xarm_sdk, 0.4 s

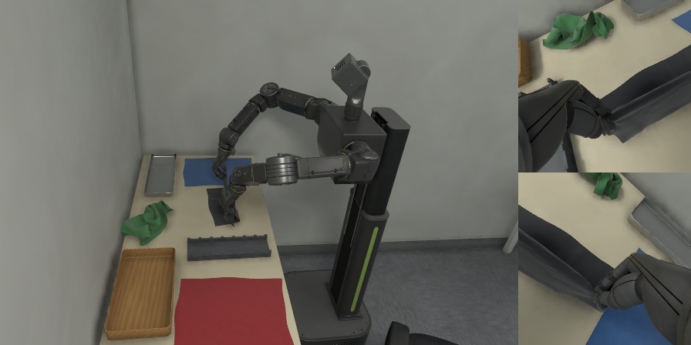R 508 -251 75, -39 11 -91, 92 6 -38, 0, tips 13 34 105, 18 42 106, 4 40 106, -10 38 102, -23 40 92. L 492 -9 88, -35 -32 -88, -92 -6 39, 0, tips 13 -33 105, 18 -42 105, 3 -40 106, -10 -38 103, -23 -40 92. Base. Camera 636 1297 1069, -16 -84 -52, -99 14 7
right.set_servo_cartesian([507.6, -251.2, 75.4, -157.2, -7.3, 90.5])
right.set_gripper_position(0)
right.move_thumb(13.3, 33.7, 105.1)
right.move_index(18.4, 42.2, 105.6)
right.move_middle(4.2, 39.6, 106.4)
right.move_ring(-10.4, 38.2, 102.4)
right.move_little(-23.4, 40.1, 91.8)
left.set_servo_cartesian([492.0, -8.7, 88.3, 156.3, -16.1, -79.3])
left.set_gripper_position(0)
left.move_thumb(12.6, -32.8, 104.8)
left.move_index(18.2, -42.0, 105.5)
left.move_middle(2.8, -39.7, 106.1)
left.move_ring(-10.5, -38.4, 102.6)
left.move_little(-23.4, -39.8, 92.0)
base.move(0.0, 0.0, 0.0)

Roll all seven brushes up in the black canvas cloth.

right.set_servo_cartesian([533.3, -248.8, 64.0, -152.8, -8.1, 88.3])
right.move_thumb(17.5, 68.1, 85.5)
right.move_index(15.0, 22.6, 95.2)
right.move_middle(4.1, 28.7, 100.0)
right.move_ring(-10.4, 38.1, 102.4)
right.move_little(-23.3, 40.5, 91.7)
left.set_servo_cartesian([521.9, -5.6, 74.6, 151.7, -17.1, -78.6])
left.move_thumb(17.1, -66.0, 85.7)
left.move_index(15.4, -22.7, 95.3)
left.move_middle(4.7, -28.8, 99.5)
base.move(-0.1, 0.2, 0.0)
